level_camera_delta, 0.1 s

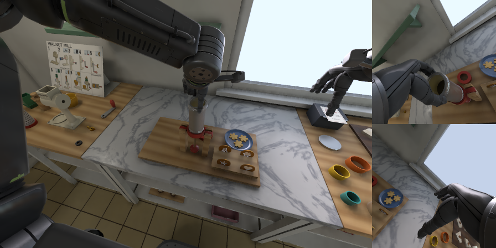R 344 220 300, 0 100 0, 25 0 97, 81, tips 13 -10 103, 18 89 104, 3 90 105, -11 90 102, -24 88 86. L 37 276 362, -1 100 0, 6 0 -100, 55, tips 13 -6 105, 20 -73 105, 5 -73 105, -9 -36 47, -18 -35 42. Base. Head 14 46. Camera 1359, 0 72 70, 100 0 0

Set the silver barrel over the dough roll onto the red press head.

R500500500 L500508500500500500485t502476497i499511499m500513498r500501501l500500500 B500500500
